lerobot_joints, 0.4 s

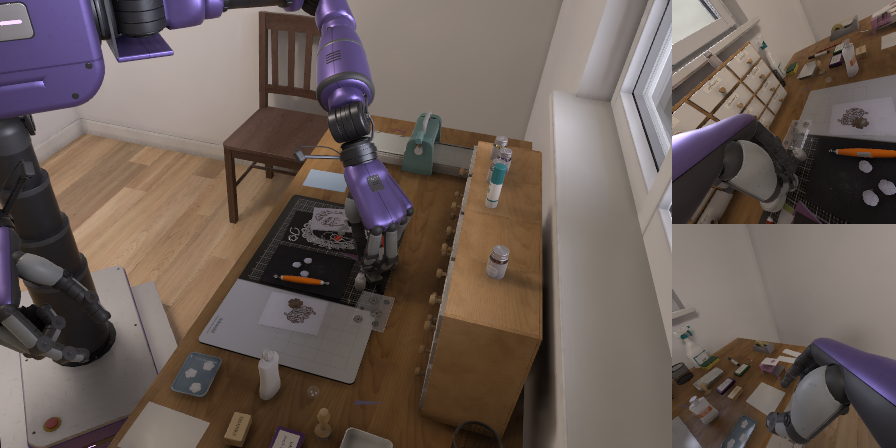R joints 88 16 -114 128 -164 90 -7, 619 76 920, 36 64 -68, 85 -52 -4, 37, tips 27 38 218, 26 126 219, 11 76 130, -17 70 116, -37 68 104. L joints 94 99 -118 118 49 -36 42, 551 714 804, -1 1 -100, -100 -5 1, 6, tips 26 -67 218, 40 -91 217, 11 -108 220, -18 -75 98, -39 -73 89. Torso joints 479. Camera 1391 147 1684, -69 39 -61, 47 88 4
{"right_j1.pos": 87.8, "right_j2.pos": 16.0, "right_j3.pos": -114.3, "right_j4.pos": 127.8, "right_j5.pos": -164.1, "right_j6.pos": 90.1, "right_j7.pos": -7.1, "right_grip.pos": 22, "right_thumb_x.pos": 26.7, "right_thumb_y.pos": 38.2, "right_thumb_z.pos": 217.7, "right_index_x.pos": 26.4, "right_index_y.pos": 126.3, "right_index_z.pos": 218.9, "right_middle_x.pos": 11.1, "right_middle_y.pos": 75.7, "right_middle_z.pos": 129.6, "right_ring_x.pos": -17.2, "right_ring_y.pos": 70.3, "right_ring_z.pos": 115.7, "right_little_x.pos": -37.2, "right_little_y.pos": 68.2, "right_little_z.pos": 104.2, "left_j1.pos": 93.8, "left_j2.pos": 99.2, "left_j3.pos": -118.0, "left_j4.pos": 118.3, "left_j5.pos": 49.5, "left_j6.pos": -35.5, "left_j7.pos": 42.4, "left_grip.pos": 4, "left_thumb_x.pos": 26.5, "left_thumb_y.pos": -66.8, "left_thumb_z.pos": 217.9, "left_index_x.pos": 40.5, "left_index_y.pos": -90.8, "left_index_z.pos": 217.5, "left_middle_x.pos": 11.4, "left_middle_y.pos": -107.5, "left_middle_z.pos": 219.5, "left_ring_x.pos": -17.8, "left_ring_y.pos": -75.1, "left_ring_z.pos": 97.8, "left_little_x.pos": -38.7, "left_little_y.pos": -73.0, "left_little_z.pos": 89.0, "t1.pos": 478.6}

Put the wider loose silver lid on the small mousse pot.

{"right_j1.pos": 87.8, "right_j2.pos": 16.0, "right_j3.pos": -114.3, "right_j4.pos": 127.8, "right_j5.pos": -164.1, "right_j6.pos": 90.1, "right_j7.pos": -7.1, "right_grip.pos": 22, "right_thumb_x.pos": 26.6, "right_thumb_y.pos": 38.4, "right_thumb_z.pos": 217.7, "right_index_x.pos": 26.1, "right_index_y.pos": 126.1, "right_index_z.pos": 218.8, "right_middle_x.pos": 11.0, "right_middle_y.pos": 75.9, "right_middle_z.pos": 129.7, "right_ring_x.pos": -17.2, "right_ring_y.pos": 70.2, "right_ring_z.pos": 115.7, "right_little_x.pos": -36.8, "right_little_y.pos": 68.3, "right_little_z.pos": 104.2, "left_j1.pos": 91.7, "left_j2.pos": 100.6, "left_j3.pos": -116.5, "left_j4.pos": 117.5, "left_j5.pos": 57.8, "left_j6.pos": -30.9, "left_j7.pos": 29.3, "left_grip.pos": 0, "left_thumb_x.pos": 27.2, "left_thumb_y.pos": -76.5, "left_thumb_z.pos": 214.6, "left_index_x.pos": 40.5, "left_index_y.pos": -90.9, "left_index_z.pos": 217.4, "left_middle_x.pos": 11.0, "left_middle_y.pos": -100.0, "left_middle_z.pos": 217.1, "left_ring_x.pos": -18.1, "left_ring_y.pos": -75.7, "left_ring_z.pos": 97.1, "left_little_x.pos": -37.9, "left_little_y.pos": -72.9, "left_little_z.pos": 89.3, "t1.pos": 478.4}
